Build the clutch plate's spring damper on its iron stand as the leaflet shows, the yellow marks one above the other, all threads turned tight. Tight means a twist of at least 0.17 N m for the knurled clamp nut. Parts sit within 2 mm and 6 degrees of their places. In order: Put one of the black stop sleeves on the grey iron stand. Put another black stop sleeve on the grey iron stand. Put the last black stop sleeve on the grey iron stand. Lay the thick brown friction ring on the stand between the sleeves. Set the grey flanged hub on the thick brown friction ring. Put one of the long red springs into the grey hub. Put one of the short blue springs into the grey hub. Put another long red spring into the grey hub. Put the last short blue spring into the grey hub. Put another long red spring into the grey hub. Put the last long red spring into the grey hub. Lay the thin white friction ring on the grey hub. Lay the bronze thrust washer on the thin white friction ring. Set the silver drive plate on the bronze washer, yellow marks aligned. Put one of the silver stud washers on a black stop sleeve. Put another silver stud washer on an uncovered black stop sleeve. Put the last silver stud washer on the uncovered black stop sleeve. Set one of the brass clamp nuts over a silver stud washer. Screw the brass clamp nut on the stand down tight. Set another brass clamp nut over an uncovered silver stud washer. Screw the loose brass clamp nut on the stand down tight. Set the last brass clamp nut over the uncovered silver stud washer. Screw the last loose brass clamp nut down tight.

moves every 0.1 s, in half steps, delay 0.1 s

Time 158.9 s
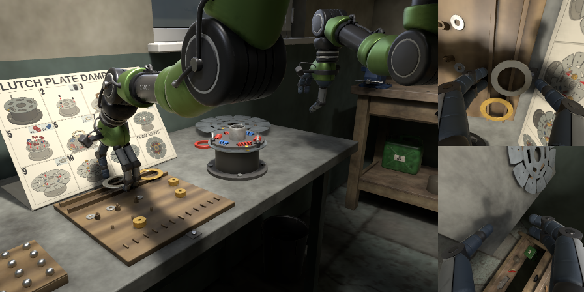C519 R570550511484579559479439576060t500461645i512538646m488538646e597512409 L439582433500600500421500562081t500550645i512452647m488452647e505508355

L514500488
L513500490
L513500490
hold
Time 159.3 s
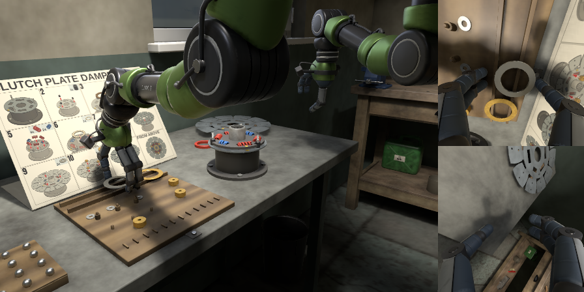C519 R570550511484579559479439576060t500461645i512538646m488538646e597512409 L441582431501600499421501562081t500550645i512452647m488452647e506509354

hold
hold
hold
Lt500495501i500503500m500504500
Lt500494501i500504500m500505500
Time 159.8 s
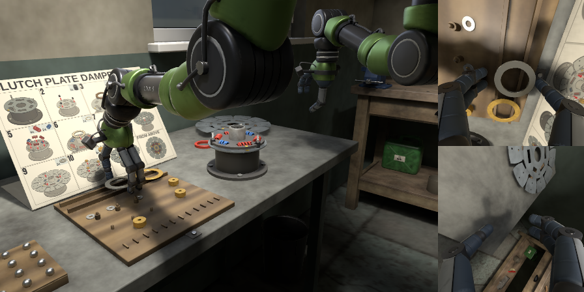C519 R570550511484579559479439576060t500461645i512538646m488538646e597512409 L442582430501600499421501562081t500550645i512452647m488452647e507509353

Lt500495500
Lt500496500i500504500m500505500
Lt500496500i500504500m500505500
Lt500495500i500504500m500505500
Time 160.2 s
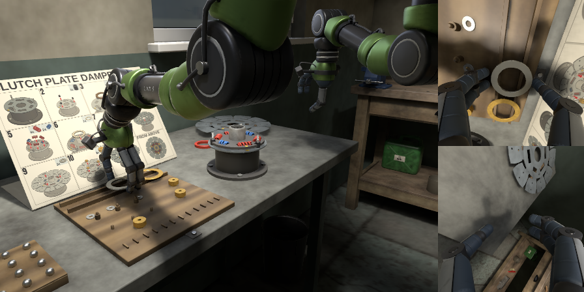C519 R570550511484579559479439576060t500461645i512538646m488538646e597512409 L442582430501600499421501562070t500544646i512456647m488457647e507509353

Lt500495500i500505500m500505500
Lt500500499i500505500m500501500
Lt500498500i500501500m500501500
Lt500494499i500503499m500504499
Lt500493499
Lt500493499i500504499
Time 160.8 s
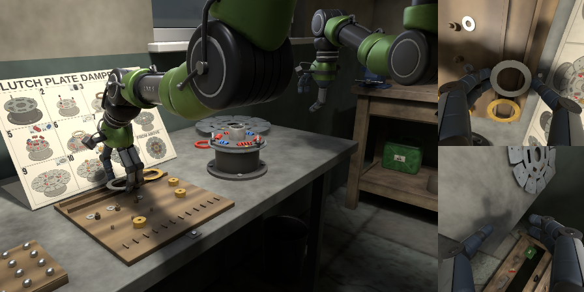C519 R570550511484579559479439576060t500461645i512538646m488538646e597512409 L442582430501600499421501562063t500540645i512460647m488461647e507509353

Li500505500m500505500
hold
Lt500495500
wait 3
L501494498
L509472502500492500500
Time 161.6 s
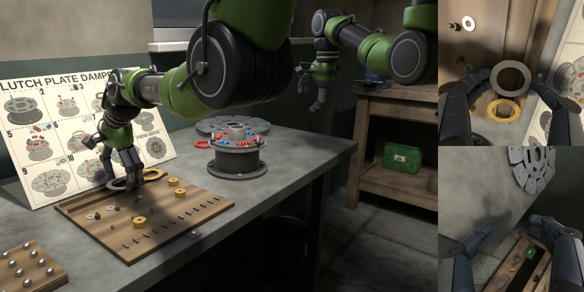C519 R570550511484579559479439576060t500461645i512538646m488538646e597512409 L442582430501600499421501562063t500540645i512460647m488461647e507509353

L521448506500484500500
L549432522500472500500
L576428536500462500500
L598428548500454500500
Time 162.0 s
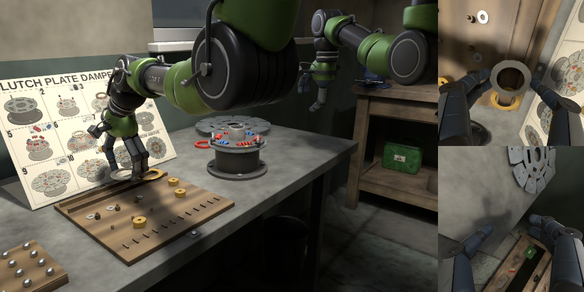C519 R570550511484579559479439576060t500461645i512538646m488538646e597512409 L446575432501600499416502554063t500540645i512460647m488461647e509509352

L608430554500450500500
L611432556500450500500
L611434556502450501500
L613436554500450500500
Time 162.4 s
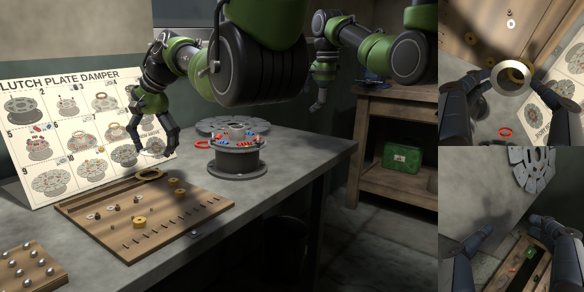C519 R570550511484579559479439576060t500461645i512538646m488538646e597512409 L463564441501600499405501530063t500540645i512460647m488461647e512509355

L613438554500448500500
L619448557500448500500
L622460559500448500500
L623474560500450500500
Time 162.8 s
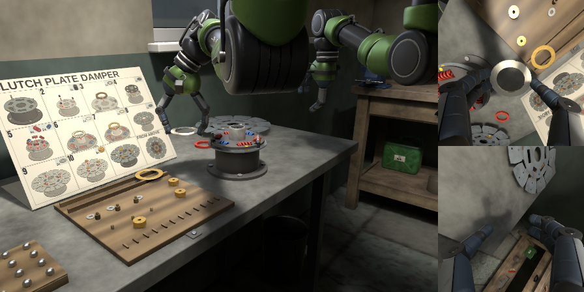C519 R570550511484579559479439576060t500461645i512538646m488538646e597512409 L481555450500600500400500502063t500540645i512460647m488461647e515507364

L623484560500450500500
L625494559500450500500
L619500557500452500500
L597510545500460500500
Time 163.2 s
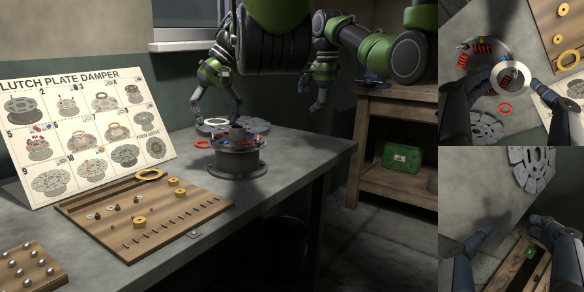C519 R570550511484579559479439576060t500461645i512538646m488538646e597512409 L500552460500600500403500475063t500540645i512460647m488461647e520502376

L569516532500470500500
L540518517500482500500
L518512507501490498500
L506508499
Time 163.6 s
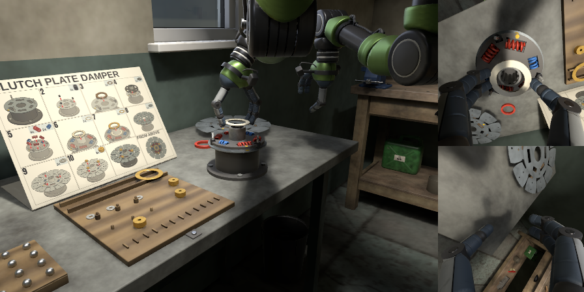C519 R570550511484579559479439576060t500461645i512538646m488538646e597512409 L512555466499600500409499459063t500540645i512460647m488461647e524497386

hold
hold
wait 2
L500508497
L498518496
